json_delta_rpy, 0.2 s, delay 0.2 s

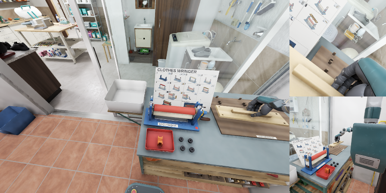R 513 -500 193, 4 0 -100, 100 1 4, 13, tips 16 32 124, 22 60 125, 4 60 125, -13 59 122, -28 57 109. Base. Camera 132 5 629, 69 10 -72, 14 -99 0

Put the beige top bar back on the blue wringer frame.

{"arm": {"position": {"x": 2.5, "y": 41.2, "z": 19.4}, "rotation": {"roll": -0.2, "pitch": -0.4, "yaw": 0.2}, "grip": 0.01}}
